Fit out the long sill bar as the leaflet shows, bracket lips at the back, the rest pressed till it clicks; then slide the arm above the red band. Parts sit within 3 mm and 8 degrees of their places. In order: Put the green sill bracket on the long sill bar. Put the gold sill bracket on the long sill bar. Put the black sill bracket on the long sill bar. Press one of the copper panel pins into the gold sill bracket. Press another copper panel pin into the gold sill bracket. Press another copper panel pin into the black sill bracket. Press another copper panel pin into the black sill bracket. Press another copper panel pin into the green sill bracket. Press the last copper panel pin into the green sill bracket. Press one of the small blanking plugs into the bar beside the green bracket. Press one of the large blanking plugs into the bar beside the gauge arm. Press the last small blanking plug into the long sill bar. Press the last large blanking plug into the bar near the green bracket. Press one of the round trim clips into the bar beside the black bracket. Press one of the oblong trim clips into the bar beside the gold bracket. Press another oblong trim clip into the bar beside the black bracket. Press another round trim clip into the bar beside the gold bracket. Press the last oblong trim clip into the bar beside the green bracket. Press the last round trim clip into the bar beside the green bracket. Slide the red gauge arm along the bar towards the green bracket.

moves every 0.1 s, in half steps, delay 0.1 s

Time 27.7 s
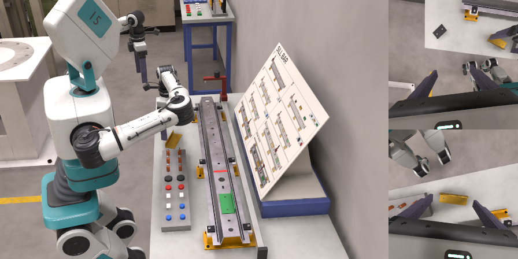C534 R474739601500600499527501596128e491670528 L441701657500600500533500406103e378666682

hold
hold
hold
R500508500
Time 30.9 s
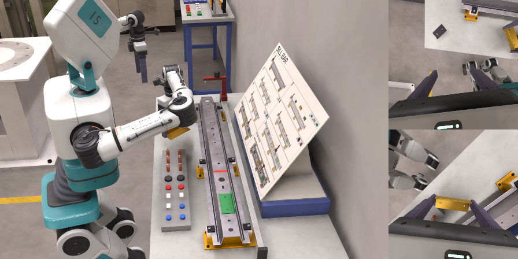C534 R481735595500600501576500564109e493668522 L441701657500600500533500406103e378666682

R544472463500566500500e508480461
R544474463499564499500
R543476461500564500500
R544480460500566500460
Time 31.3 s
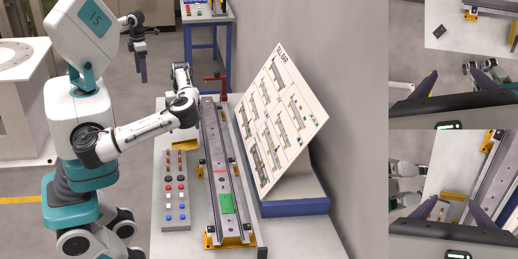C534 R491728587500600500598500519099e495664513 L441701657500600500533500406103e378667682

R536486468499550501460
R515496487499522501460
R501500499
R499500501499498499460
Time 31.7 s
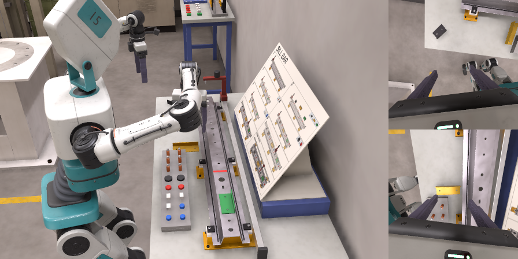C534 R497726582499600500599501489087e496662507 L441701657500600500533500406103e378666682

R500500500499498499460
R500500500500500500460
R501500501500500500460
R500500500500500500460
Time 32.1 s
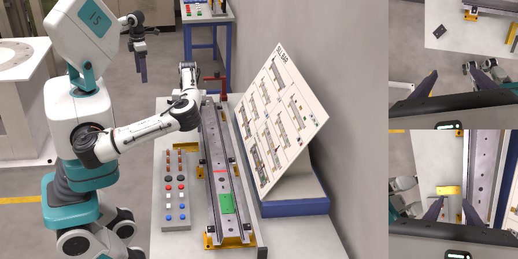C534 R496726582500600500599500490054e496662507 L441701657500600500533500406103e378666682

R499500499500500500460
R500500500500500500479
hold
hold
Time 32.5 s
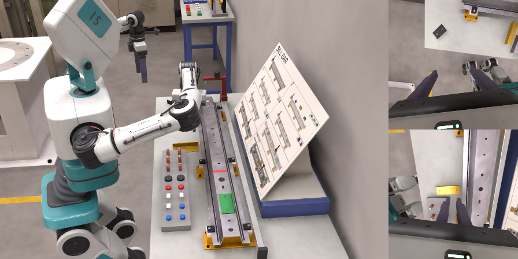C534 R497726582500600500600500490018e496662507 L441701657500600500533500406103e378666682

hold
R499502501500508500524
R497504503500516500500
R494508505500526500500
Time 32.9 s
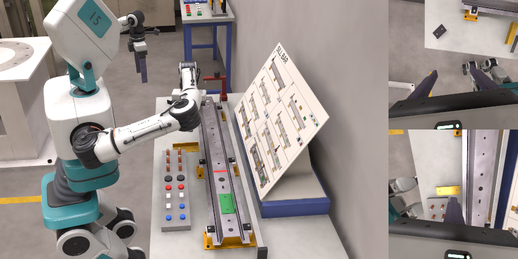C534 R496726582500600500599500486000e496662507 L441701657500600500533500406103e378666682

R494510508500536500500
R492514510500546500500
R491516511500556500500
R491516511500560500500e495492510
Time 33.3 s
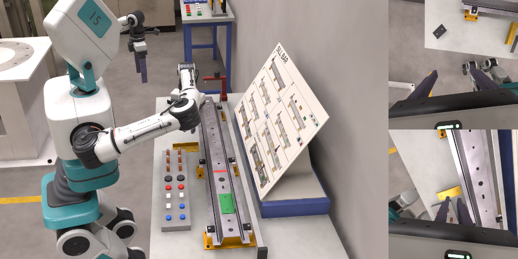C534 R495729584500600500590500456024e495662509 L441701657500600500533500406103e378666682

R492516512500560500500
R492516512501560499500
R491516514501562499500
R489516512500562500500
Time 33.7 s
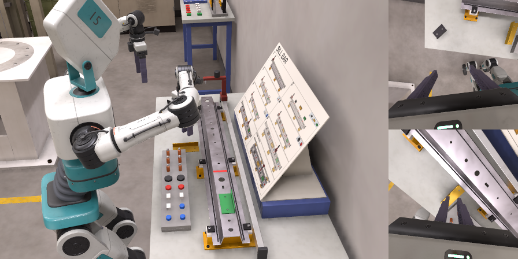C534 R493732587500600500561500420024e495662511 L441701657500600500533500406103e378666682

R491516511501560501500e497496511
R494516508501552501500e497496508
R495514507500544500500e497498508
R497514506500532500500e498500507
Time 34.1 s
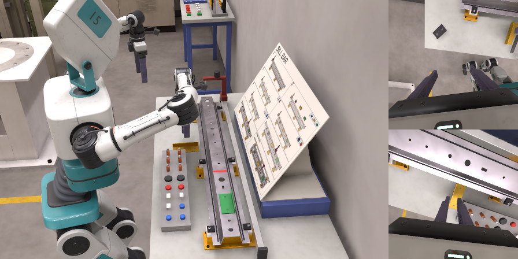C534 R491736589500600500522500402024e494661514 L441701657500600500533500406103e378666682

R497514503500520500500
R500514500500510500500
R500510500
hold
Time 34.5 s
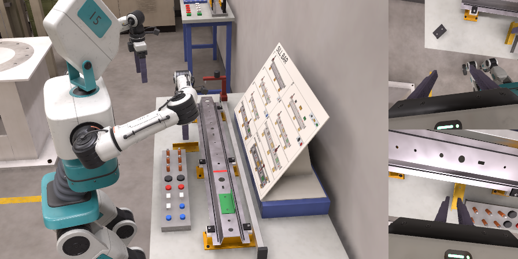C534 R491739589500600500508500400024e494662515 L441701657500600500533500406103e378666682

hold
hold
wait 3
R508496500
R520492501
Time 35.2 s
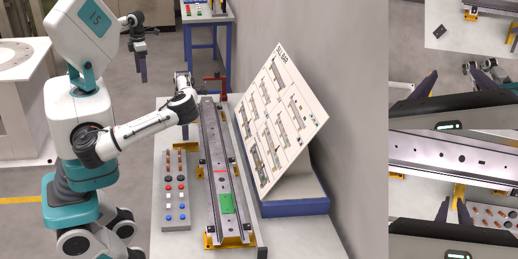C534 R491739589500600500508500400024e494662515 L441701657500600500533500406103e378666682

R531490502
R537490502
R530500503
R517510501
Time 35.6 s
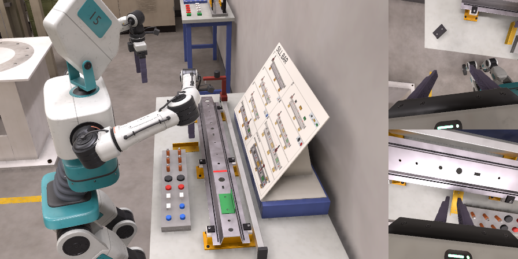C534 R498737590500600500508500400024e494663515 L441701657500600500533500406103e378666682

R506512500
R503508500501500499500
hold
hold
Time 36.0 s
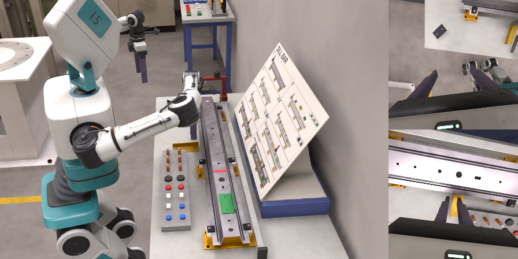C534 R499739590500600500508500400024e494664515 L441701657500600500533500406103e378666682

hold
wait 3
R487502501
R472506499
R460516498
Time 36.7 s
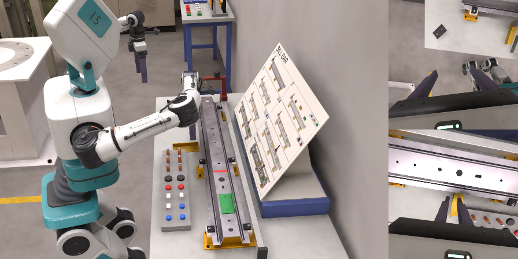C534 R497740590500600500508500400024e494664515 L441701657500600500533500406103e378666682

R459528497500502500500
R473538497e501510504
R490540498e501512507
R497530500
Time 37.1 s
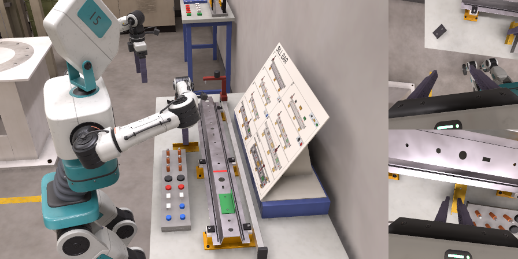C534 R490746589501600500508500400024e494665515 L441701657500600500533500406103e378666682

R499518501
R500508500
hold
R500500500
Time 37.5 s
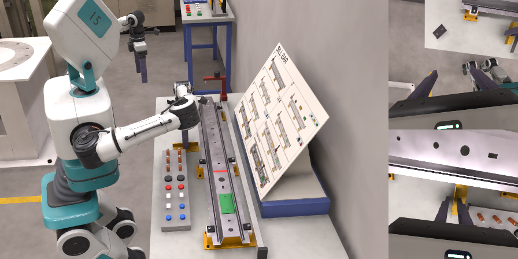C534 R490750589500600500508500400024e495667516 L441701657500600500533500406103e378666682

hold
R500500500500500500476
hold
hold
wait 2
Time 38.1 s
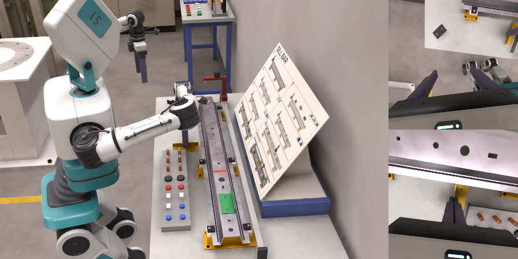C534 R490750589500600500508500400002e495667516 L441701657500600500533500406103e378666682

R500496500
R500492500
R500484500
R500474500
R500454500
